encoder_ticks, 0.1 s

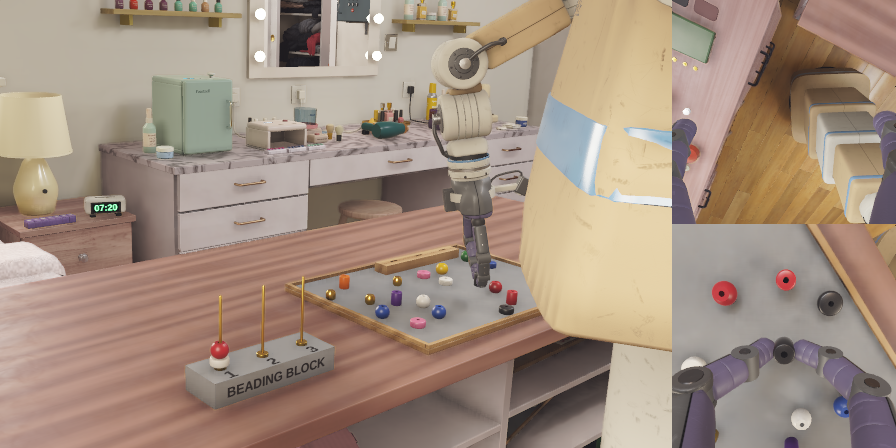R joints 90 74 -122 97 -68 -4 0, 245 -528 52, -16 -7 -99, -39 92 0, 11, tips 0 -14 146, 0 14 146. L joints 124 23 -123 78 -79 34 -131, 453 280 307, 0 0 -100, 0 -100 0, 126, tips 0 75 146, 0 -74 147. Torso joints 632. Base. Camera 55 604 410, 33 -91 -25, -93 -35 4
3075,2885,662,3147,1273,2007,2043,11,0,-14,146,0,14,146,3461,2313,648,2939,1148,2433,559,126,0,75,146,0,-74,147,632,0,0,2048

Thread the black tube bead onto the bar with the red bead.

3112,2854,691,3225,1217,1996,2059,0,0,-9,144,0,6,143,3461,2313,648,2938,1148,2433,559,126,0,75,146,0,-74,147,632,0,0,2048
